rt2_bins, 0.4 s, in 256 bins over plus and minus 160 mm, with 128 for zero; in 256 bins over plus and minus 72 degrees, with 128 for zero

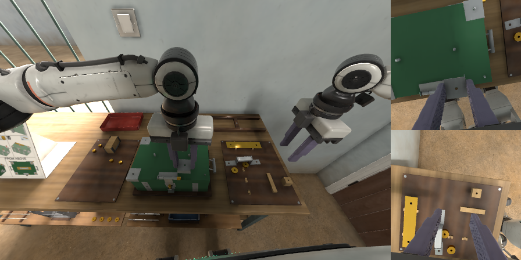R 375 -350 952, 0 0 -100, -99 13 0, 52. L 349 4 977, 0 2 -100, -16 -99 -2, 37. Base. Head -6 46. Camera 150 -8 1317, 69 -7 -72, -10 -99 0

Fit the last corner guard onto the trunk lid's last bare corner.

0 128 128 128 128 128 128 152 118 86 105 128 128 132 200 128 128 128 128 128
